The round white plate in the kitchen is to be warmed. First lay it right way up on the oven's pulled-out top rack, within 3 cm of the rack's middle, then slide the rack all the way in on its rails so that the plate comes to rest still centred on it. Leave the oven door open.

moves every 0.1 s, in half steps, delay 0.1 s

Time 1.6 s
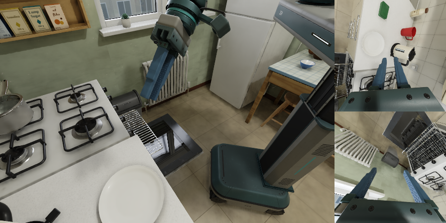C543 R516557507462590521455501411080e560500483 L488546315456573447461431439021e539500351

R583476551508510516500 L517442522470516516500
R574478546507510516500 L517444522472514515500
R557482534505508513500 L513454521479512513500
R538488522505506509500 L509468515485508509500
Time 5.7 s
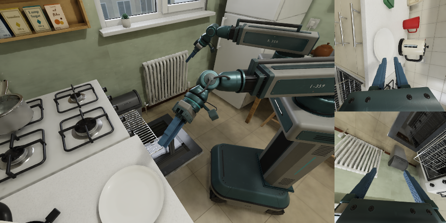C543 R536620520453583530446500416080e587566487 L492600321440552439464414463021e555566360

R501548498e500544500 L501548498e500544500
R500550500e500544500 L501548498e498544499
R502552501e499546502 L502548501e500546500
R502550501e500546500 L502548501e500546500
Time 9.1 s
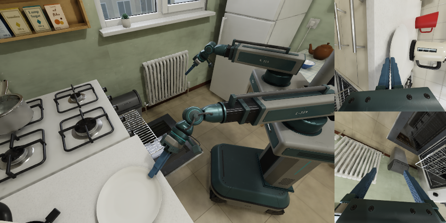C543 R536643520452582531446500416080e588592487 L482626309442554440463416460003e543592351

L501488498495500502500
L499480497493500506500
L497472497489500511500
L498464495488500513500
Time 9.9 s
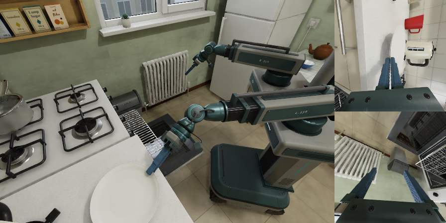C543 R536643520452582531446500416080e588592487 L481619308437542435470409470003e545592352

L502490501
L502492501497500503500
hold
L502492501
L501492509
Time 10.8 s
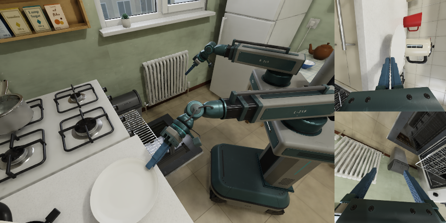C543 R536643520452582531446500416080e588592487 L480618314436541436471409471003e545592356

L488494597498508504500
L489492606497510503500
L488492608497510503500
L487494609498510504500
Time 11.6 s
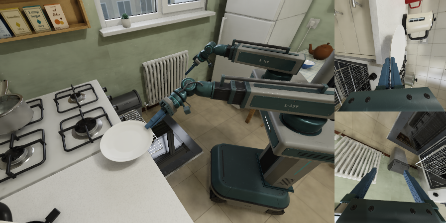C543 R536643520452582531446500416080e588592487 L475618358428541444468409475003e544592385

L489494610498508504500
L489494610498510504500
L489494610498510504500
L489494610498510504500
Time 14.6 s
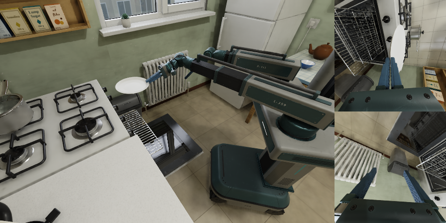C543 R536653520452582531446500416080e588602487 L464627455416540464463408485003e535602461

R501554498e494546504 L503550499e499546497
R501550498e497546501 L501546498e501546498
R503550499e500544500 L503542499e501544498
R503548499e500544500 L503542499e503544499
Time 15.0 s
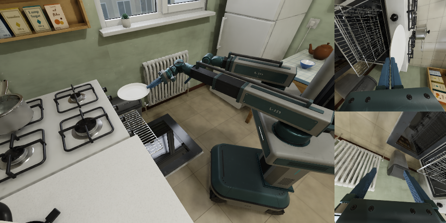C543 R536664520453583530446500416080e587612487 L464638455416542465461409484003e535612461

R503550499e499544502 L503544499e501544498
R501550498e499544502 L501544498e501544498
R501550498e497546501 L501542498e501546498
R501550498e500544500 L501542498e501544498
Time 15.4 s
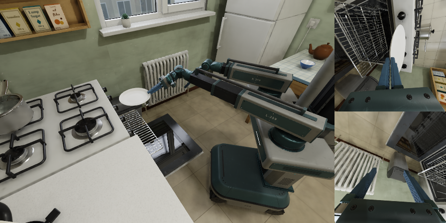C543 R536674520453583530446500416080e587622487 L464648455416542465461409484003e535622461

R501550498e500546500 L503544499e503546499
R501550498e499546502 L503544499e501546498
R503550499e499546502 L503544499e501546498
R503548499e500546500 L501542498e503546499
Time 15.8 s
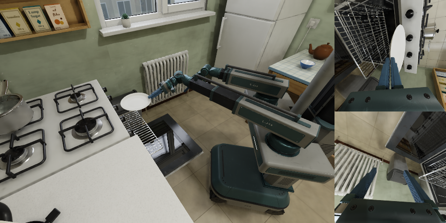C543 R536684520453583530446500416080e587632487 L464658455416542465461409484003e535632461

R501548498e500544500 L501542498e501544498
R501550498e497546501 L501544498e501546498
R501550498e497546501 L503544499e503546499
R503550499e499546502 L503544499e503546499
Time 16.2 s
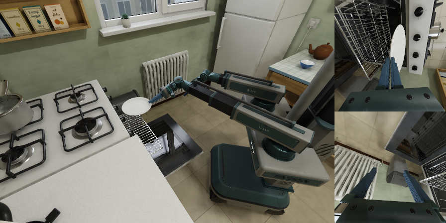C543 R536694520453583530446500416080e587642487 L464668455416542465461409484003e535642461

R503550499e499544502 L503542499e503544499
R500550500e499544502 L501542498e501544498
R500548500e497544501 L501542498e501544498
R501550498e497546501 L501544498e501546498
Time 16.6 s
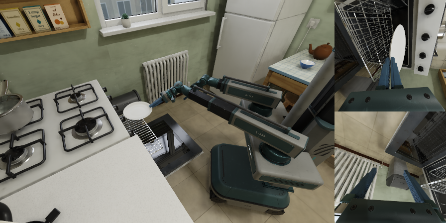C543 R536704520453583530446500416080e587652487 L464678455416542465461409484003e535652461

R503550499e500544500 L503542499e503544499
R501550498e499544502 L503544499e503544499
R501550498e500546500 L503544499e503546499
R501548498e500544500 L501542498e501544498
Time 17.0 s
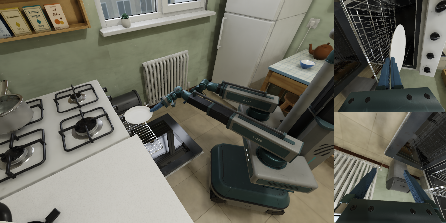C543 R536714520453583530446500416080e587662487 L464688455416542465461409484003e535662461

R503548499e500544500 L500542500e501544498
R502550501e499544502 L500542500e501544498
R500550500e499546502 L503542499e503546499
R501548498e500546500 L503540499e503546497
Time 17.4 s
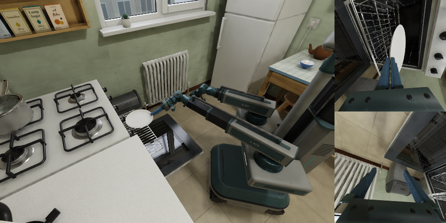C543 R537724520453583530446500416080e587672487 L464698455416542465461409484003e535672461

R501542498e503546497 L501538498e503546499
R501536498e506544496 L501530498e504544500
R501528498e503534497 L501522498e504534500
R501518498e500522500 L502514501e503522499
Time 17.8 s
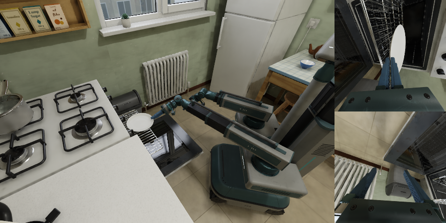C543 R536733520452582531446500416080e588682487 L464707455416540464463408485003e535682461

R500508500e499512502 L502506501e501512498
R502502501
L501494498
hold
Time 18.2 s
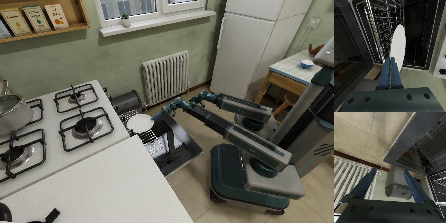C543 R536737520452582531446500416080e588685487 L464710455416540464463408485003e535685461

R501496498
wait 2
L494492493
L486494488
L467496476501502503500
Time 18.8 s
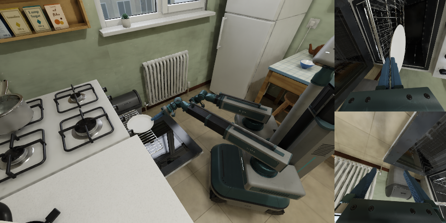C543 R536737520452582531446500416080e588685487 L464710455416540464463408485003e535685460

L450496464
L434496451499500502500
L424496447499498502500
L418498442
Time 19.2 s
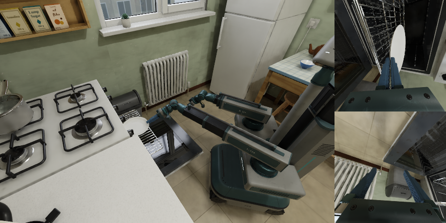C543 R536737520452582531446500416080e588685487 L453711448416541466462409485003e526685454

L418498442501500503500
L420498443501500503500
L421496444499500502500
L435498454500500500500
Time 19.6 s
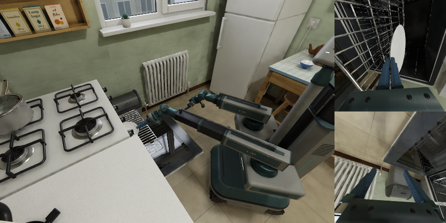C543 R536737520452582531446500416080e588685487 L438712437416543466460410483003e509685444

L454502466501500498500
L476504479501500498500
L492506492502500496500
L503504499
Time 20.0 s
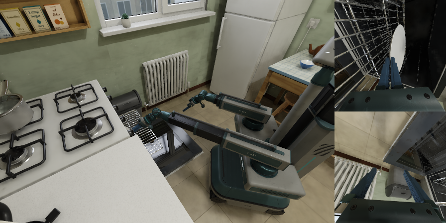C543 R536737520452582531446500416080e588685487 L425715428418547467457411482003e499685438

L504502500502500496517
hold
hold
hold
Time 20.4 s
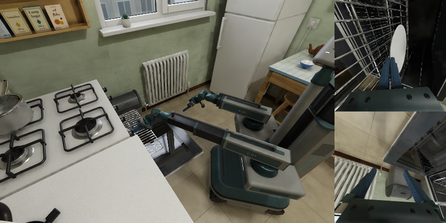C543 R536737520452582531446500416080e588685487 L425717428419550468454413481003e498685437

hold
hold
hold
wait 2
L509496504
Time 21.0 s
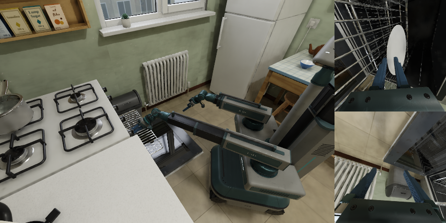C543 R536737520452582531446500416080e588685487 L425716428419549467455413481020e498685438

L520496508
L537496515
L551496523
L565492536499500502500
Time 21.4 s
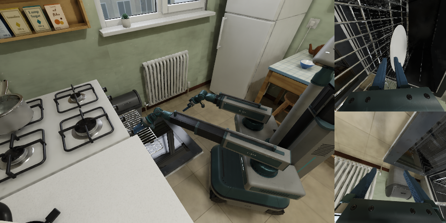C543 R536737520452582531446500416080e588685487 L431716431419549467455413481020e502685439

L574490546
L582490553498498504500
L587490557498498504480
L579492554
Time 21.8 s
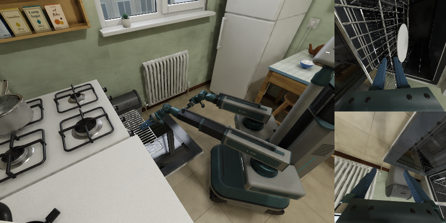C543 R536737520452582531446500416080e588685487 L447715441418547466457412482020e516685447

L568496545500500500500
L552514532504500491500
L543534522508500482500
L541552517511500472500
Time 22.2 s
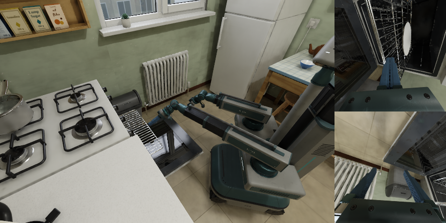C543 R536737520452582531446500416080e588685487 L460717450420550467454414480000e529685455

L541560515514500467500
L531560508514500465500
L514552497514500467500
L489536485510500476500
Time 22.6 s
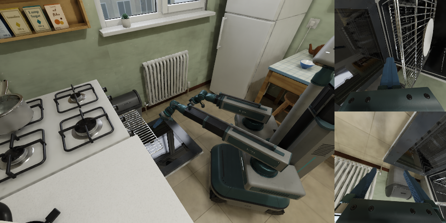C543 R536737520452582531446500416080e588685487 L467729452434570473436428473000e529685455

L469520474506500485500
L458506470
L458500470
L466498477
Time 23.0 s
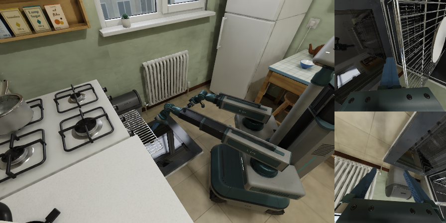C543 R536737520452582531446500416080e588685487 L461733447441577475429436470000e519685449

L470496479
L468496478
L459496472
L447496465
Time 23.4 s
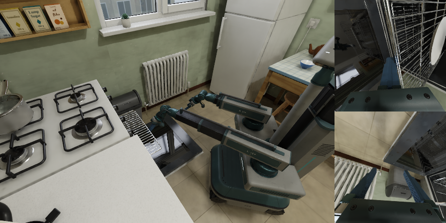C543 R536737520452582531446500416080e588685487 L453733443441577475429436470000e512685446

L437496459
L428496453
L425496452
L422496448
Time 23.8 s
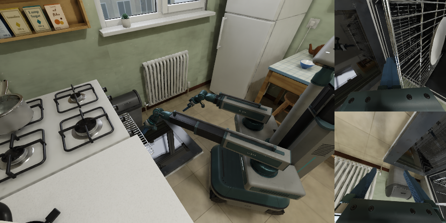C543 R536737520452582531446500416080e588685487 L440733434441577475429436470000e501685439

L420496448
L422496448
L422496448
L424496449
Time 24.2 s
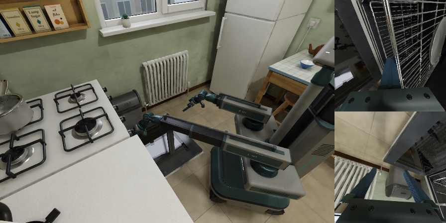C543 R536737520452582531446500416080e588685487 L423733423441577475429436470000e485685431

L425496452
L437496459
L451496467
L466496477
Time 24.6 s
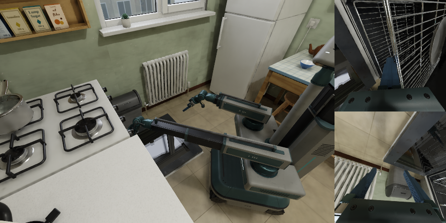C543 R536737520452582531446500416080e588685487 L410734415441577475429436470000e470685422

L480496485
L492496494
hold
hold
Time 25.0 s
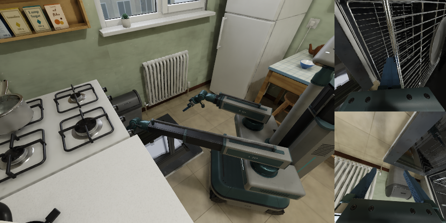C543 R536737520452582531446500416080e588685487 L404733411441577475429436470000e465685420

hold
L499496497
L495496496
L492496494
L490496494
L492496494
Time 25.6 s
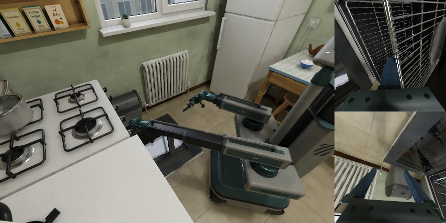C543 R536737520452582531446500416080e588685487 L403733410441577475429436470000e464685419

L492496492
L490496492
L500496500
hold
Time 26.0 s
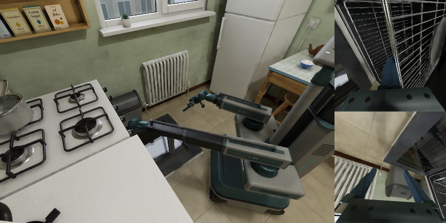C543 R537737520452582531446500416080e588685487 L402733410441577475429436470000e463685419

L502496501
hold
L501498498
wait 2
L509498504
L521498511
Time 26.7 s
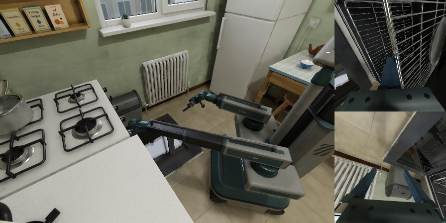C543 R536737520452582531446500416080e588685487 L403733410441577475429436470000e464685419

L543496526
L562496539500500500540
L579496550500500500540
L586496553500500500540
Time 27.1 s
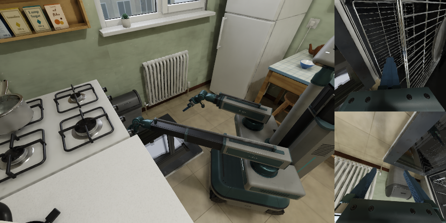C543 R536737520452582531446500416080e588685487 L411734415441577475429436470000e471685423

L591496557500500500540
L589496556500500500540
L579498550500500500540
L568498541500500500536
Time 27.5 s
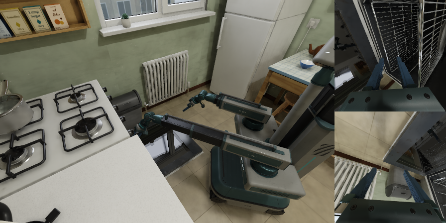C543 R536737520452582531446500416080e588685487 L429733427441576475429436471044e489685433

L548498531
L529498518
L514498508
L506498502
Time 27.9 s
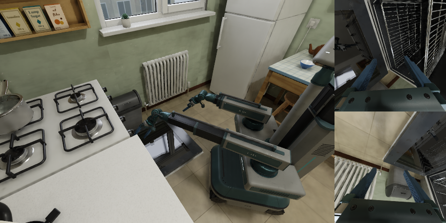C543 R536737520452582531446500416080e588685487 L440733434441577475429436471080e499685438

hold
hold
hold
hold
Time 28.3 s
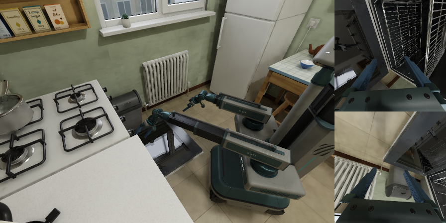C543 R536737520452582531446500416080e588685487 L440733435441577475429436471080e499685439

hold
hold
hold
hold
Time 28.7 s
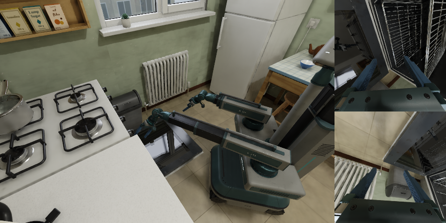C543 R536737520452582531446500416080e588685487 L440733434441577475429436471080e499685439

hold
hold
hold
hold
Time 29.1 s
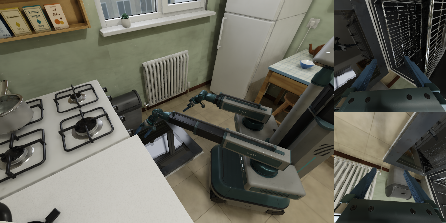C543 R536737520452582531446500416080e588685487 L440733434441577475429436471080e499685439

done
